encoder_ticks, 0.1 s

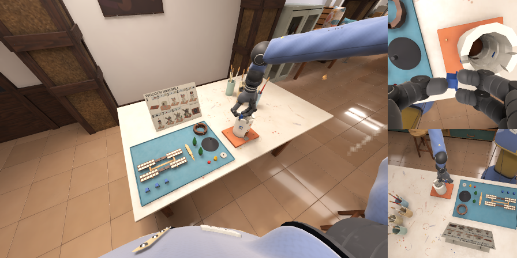R joints 118 46 -127 108 -69 13 -131, 735 -335 243, 0 0 -100, 17 -99 0, 11, tips 0 -18 158, 15 15 160, -15 16 160. Torso joints 728. Base. Head -3 47. Camera 136 -11 783, 68 -3 -73, -5 -100 0
3387,2573,603,3278,1264,2194,552,11,0,-18,158,15,15,160,-15,16,160,728,0,0,2048,2017,2583

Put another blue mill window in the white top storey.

3392,2578,577,3213,1263,2212,407,0,0,-12,155,15,10,158,-15,12,158,729,0,0,2048,2019,2583
